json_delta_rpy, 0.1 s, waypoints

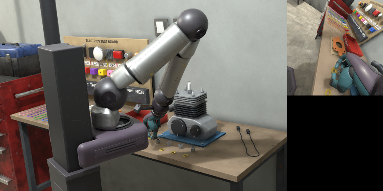R 313 169 836, 0 0 -100, 14 99 0, 7, tips 18 30 107, 18 61 109, 7 44 64, -10 42 57, -22 41 52. Base. Camera -523 -1169 1451, 50 82 -26, 84 -54 -7

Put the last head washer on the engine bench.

{"arm": {"position": {"x": 0.0, "y": 0.0, "z": -34.0}, "rotation": {"roll": 0.0, "pitch": -0.2, "yaw": 0.5}, "grip": 0.00, "thumb": {"thumb_x": -0.7, "thumb_y": 3.2, "thumb_z": -2.2}, "index": {"index_x": 1.0, "index_y": -5.6, "index_z": -3.2}, "middle": {"middle_x": 0.0, "middle_y": 0.0, "middle_z": -0.1}, "ring": {"ring_x": -0.1, "ring_y": 0.2, "ring_z": -0.1}, "little": {"little_x": 0.4, "little_y": 0.0, "little_z": -0.1}}, "base": {"forward": -0.2, "left": 0.6, "turn_left": 0.0}}
